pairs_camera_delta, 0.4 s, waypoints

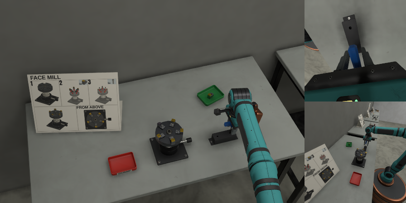R 372 126 1703, 2 63 78, -26 -75 61, 36. Camera 2374, -2 -62 -78

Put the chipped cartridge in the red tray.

position x=+0 y=-9 z=-10 rotation rx=+0.3 ry=+0.2 rz=-0.2 grip=+3
